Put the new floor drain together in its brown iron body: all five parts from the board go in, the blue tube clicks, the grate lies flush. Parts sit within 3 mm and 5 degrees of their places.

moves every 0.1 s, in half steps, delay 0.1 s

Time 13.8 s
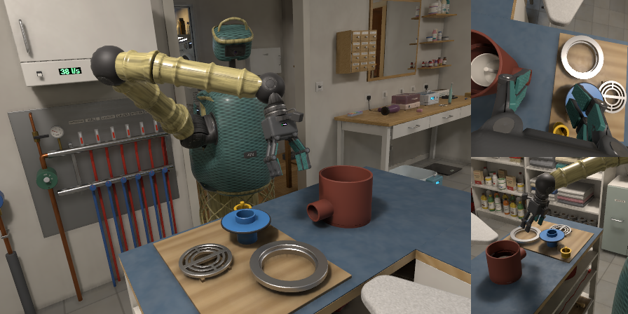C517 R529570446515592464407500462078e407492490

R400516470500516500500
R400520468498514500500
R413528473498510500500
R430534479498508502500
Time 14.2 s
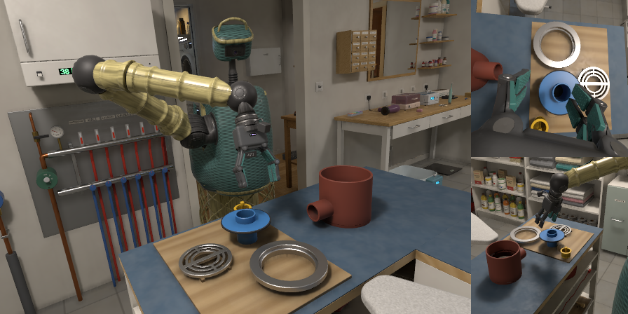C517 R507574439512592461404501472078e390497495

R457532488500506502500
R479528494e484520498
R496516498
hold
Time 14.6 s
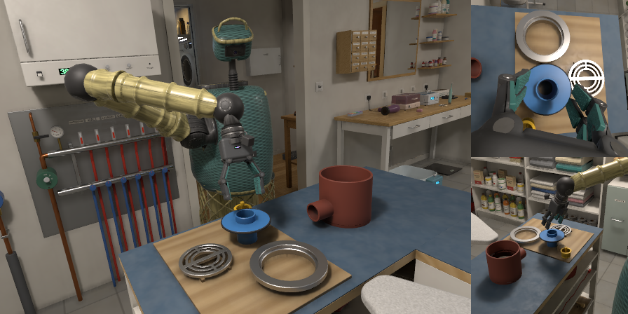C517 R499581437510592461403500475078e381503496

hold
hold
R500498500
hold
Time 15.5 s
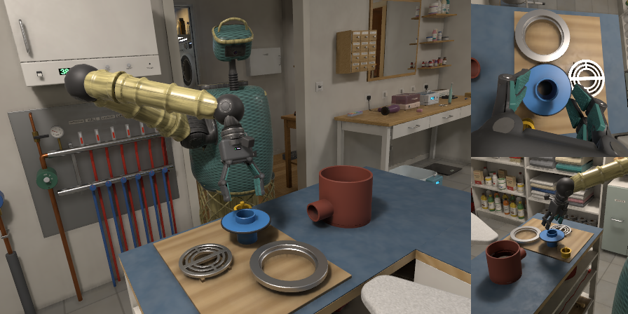C517 R499582436510592461403500475078e382504496

R501546490
R502538498
R502526500
R502514502
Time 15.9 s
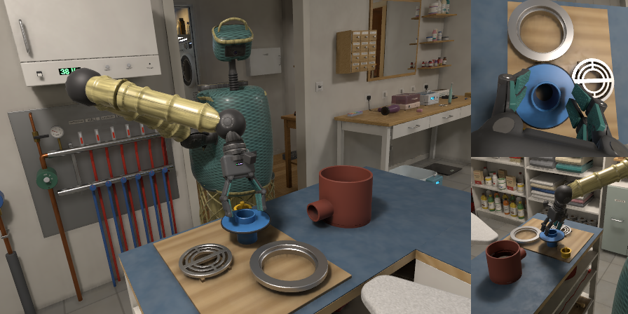C517 R499591434510592461403500475078e384507493

hold
hold
R500498500
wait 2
R500500500498500500460
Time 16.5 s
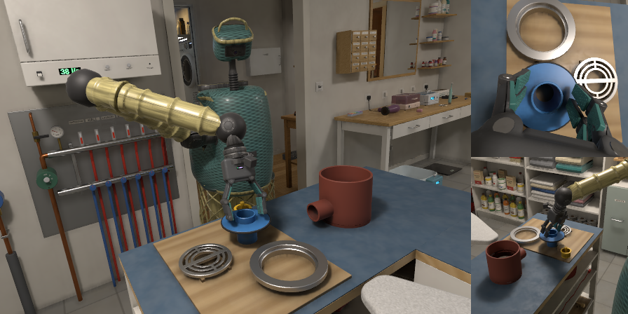C517 R499593434510592461403500475078e384507492

R500500502498500500460
R500500502500500500460
R502500500500500500460
R502500500500500500490
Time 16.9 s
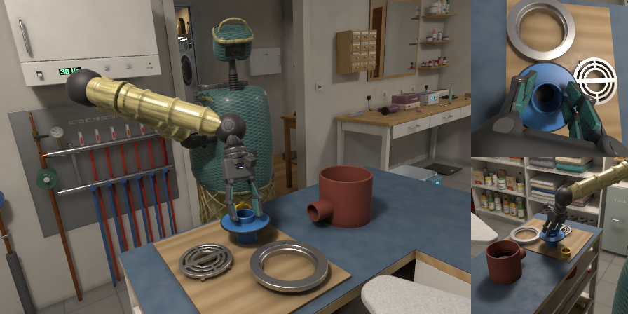C517 R499593434510591461403500475055e384507492

R502500500500500500490
R500500502500500500490
hold
hold
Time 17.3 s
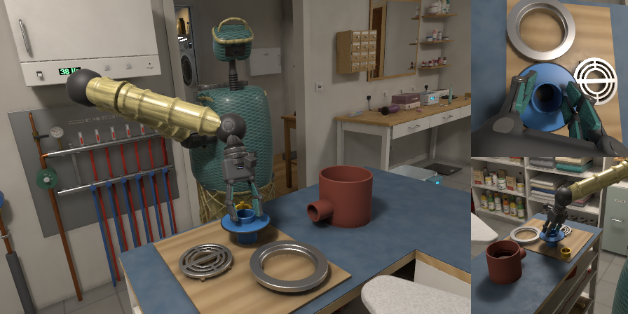C517 R499593434510591461403500475055e384507492

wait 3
R502484500
R502466500
R504442502
R511424505500498500500
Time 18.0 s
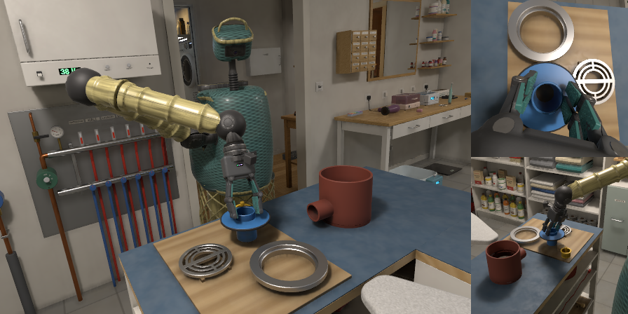C517 R500590434510591461403500475055e384506493

R533420513500494500500
R556424520500492500500e536466500
R577436526500492502500e554464493
R585448530500490502500
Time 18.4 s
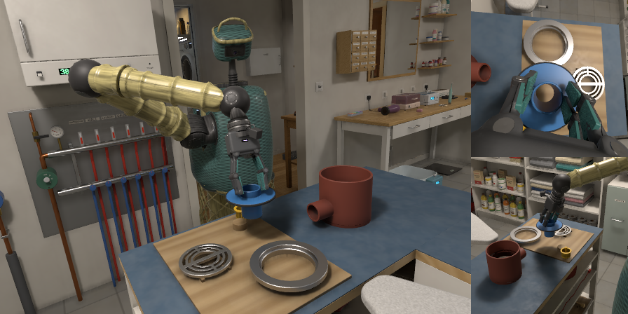C517 R506574437512591461404500472055e387499495

R590458531500486500500
R592460533500486498500
R592464535500486498500
R594466535500486500500
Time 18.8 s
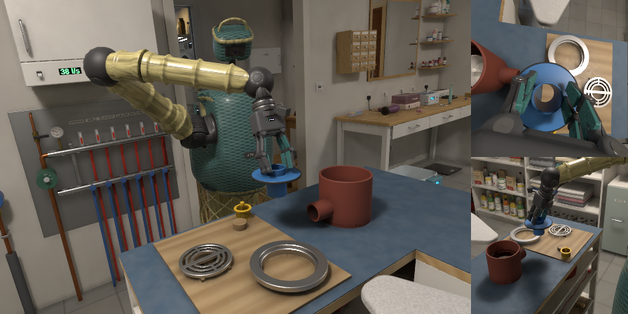C517 R525564443514592463407500463055e402492493

R594468535500484500500
R594468535500484498500
R592472535500486498500
R594474535500488498500
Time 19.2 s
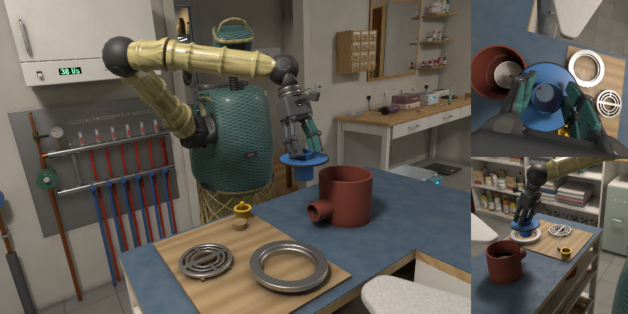C517 R546557451518592465412499453055e418486492

R596482535500488498500
R594496535500488500500e579498490
R583528530498490500500
R564556522498492498500
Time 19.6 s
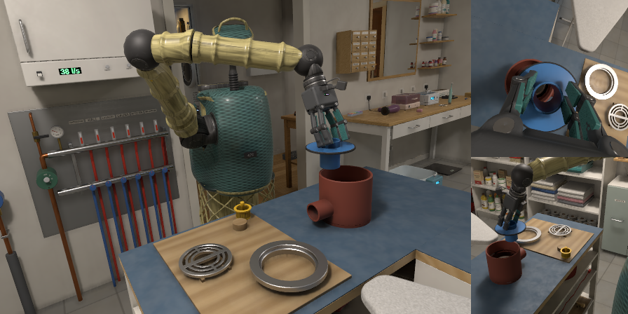C517 R566553459521592467416500445055e436484490

R536572515
R509572505
R498556500
R498536500
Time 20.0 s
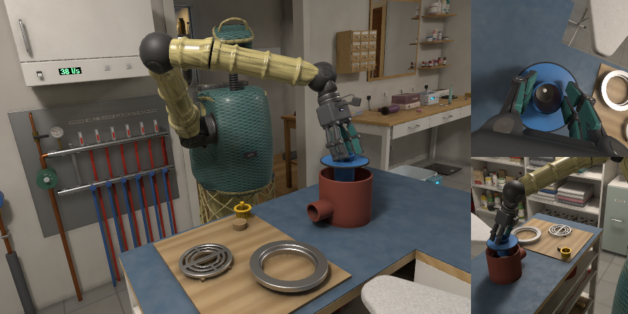C517 R576567462523591466418499442055e445487487

R500516500
hold
hold
hold
hold
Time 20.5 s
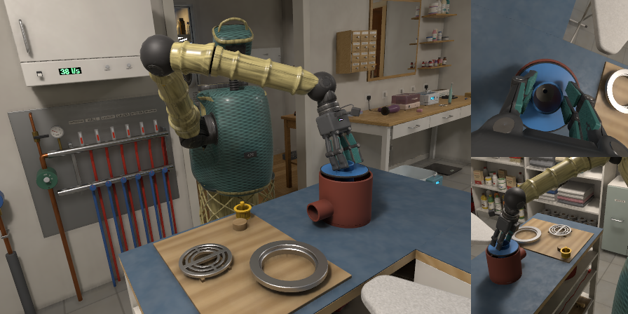C517 R575572462523591467418500442055e446488486

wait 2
R500500500
R502504498
R504508496
R504508496
R502508498
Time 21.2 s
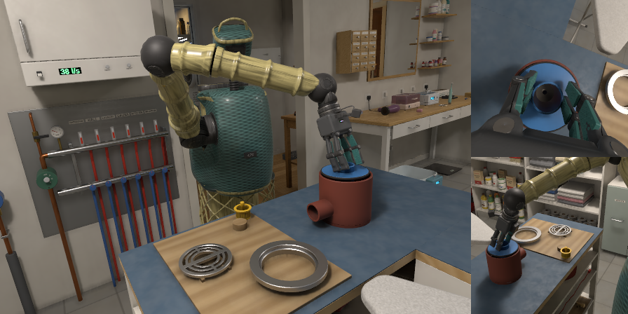C517 R576574461523591467418500442055e446489486

R500508502
R500510502
R500510500
R500506500
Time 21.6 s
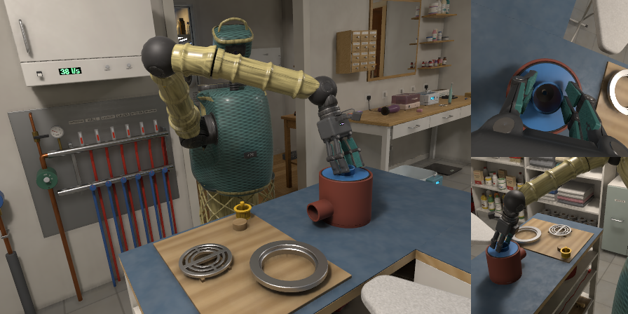C517 R576576461523591467418500442055e447490485

hold
hold
R500512502
R500526500
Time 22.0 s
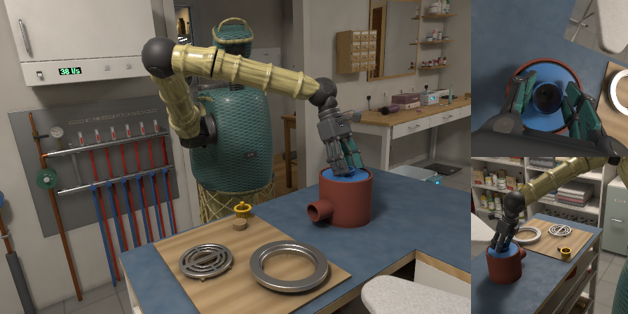C517 R576577461523591467418500442055e447490485

R500536500
R500538502
R500532502
R500524502
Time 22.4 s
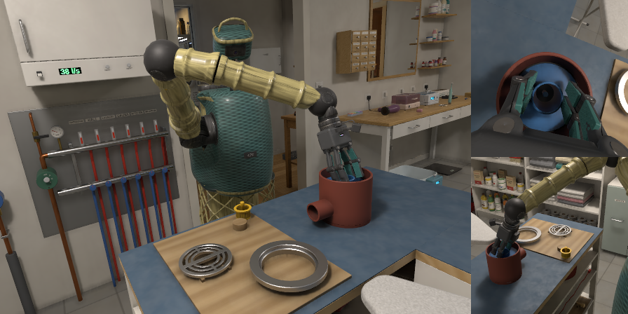C517 R576584461523591466418500442055e449492483

R500520500
R498520500
R500526500
R500532500
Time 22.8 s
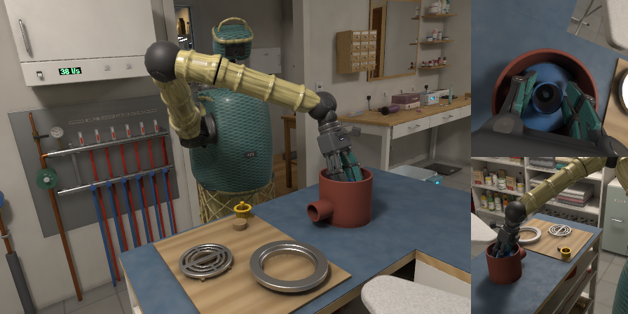C517 R576586461524591466418500442055e449493483

R498532500
hold
R498524500
R498514500
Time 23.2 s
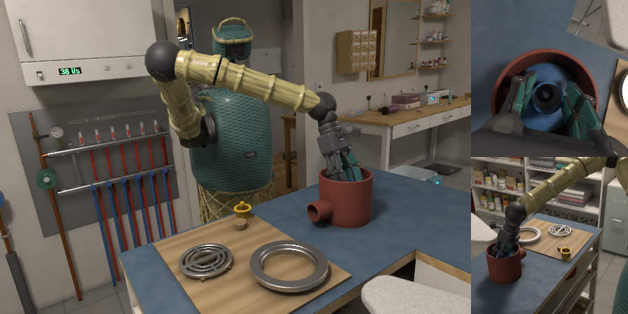C517 R576587461524591466418500442055e449493483

R498506500
R498498500
R498496500
R498494500
hold
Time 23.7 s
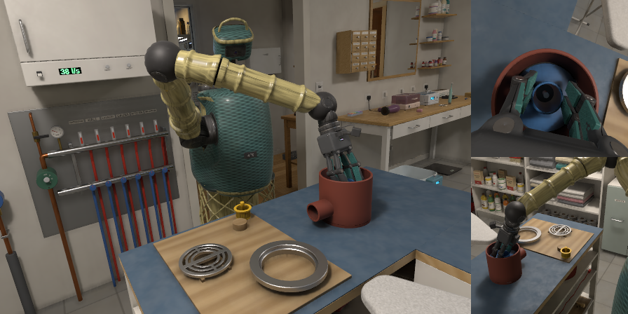C517 R576587461524591466418500442055e449493483

hold
hold
R498496500
R498498500500500500514
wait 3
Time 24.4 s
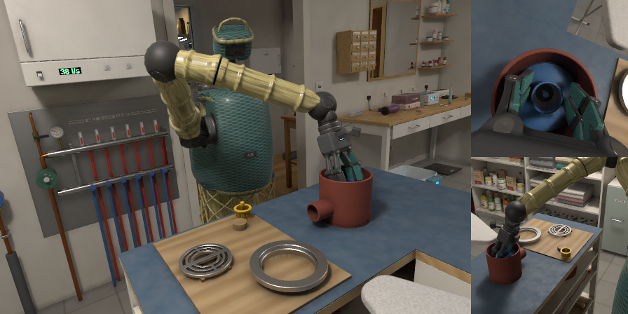C517 R576586461524591466418500442070e449493483

hold
hold
R500484500
R500466500
R498440502
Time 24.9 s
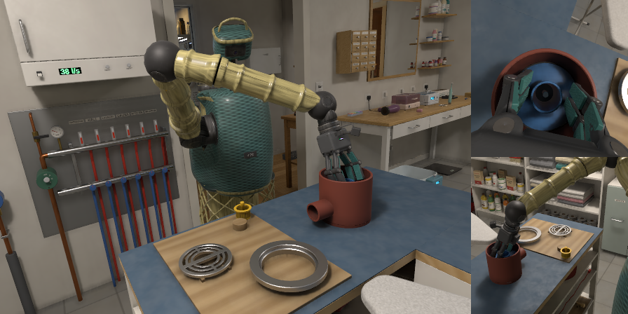C517 R576584461524591466418500442069e448492484

R490426503500502500496
R454436507500504500500
R416462508500506502488
R397486510502510500500
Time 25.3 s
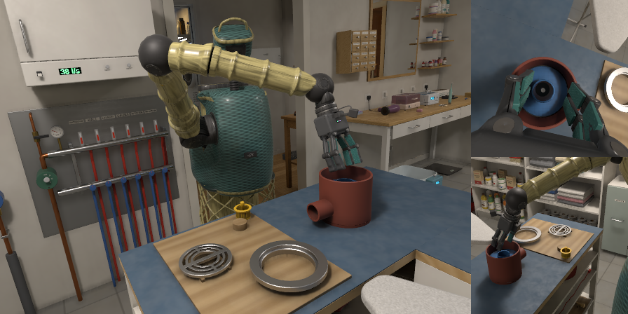C517 R572572461523591466417500444065e442488487

R393502511502512500491e403500514
R393512511502512502500e403506516
R393514511500512502491e407506519
R391516511500514502500
